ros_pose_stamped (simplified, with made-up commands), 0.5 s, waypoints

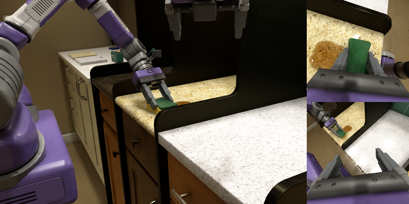R 403 -267 278, 44 61 -66, 80 -60 -1, 94. L 473 94 31, 9 -73 -68, -99 -13 0, 50. Camera 104 -705 318, 37 88 -31, 91 -41 -6
right_pose: {position: {x: 0.4026, y: -0.2670, z: 0.2779}, orientation: {x: -0.815, y: -0.408, z: -0.365, w: 0.190}}
right_gripper: {position: 0.0940}
left_pose: {position: {x: 0.4729, y: 0.0943, z: 0.0307}, orientation: {x: 0.688, y: -0.604, z: 0.301, w: 0.265}}
left_gripper: {position: 0.0497}

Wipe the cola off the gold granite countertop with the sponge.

right_pose: {position: {x: 0.4027, y: -0.2670, z: 0.2779}, orientation: {x: -0.815, y: -0.408, z: -0.365, w: 0.190}}
left_pose: {position: {x: 0.4907, y: 0.1125, z: 0.0258}, orientation: {x: 0.691, y: -0.603, z: 0.300, w: 0.261}}
left_gripper: {position: 0.0479}
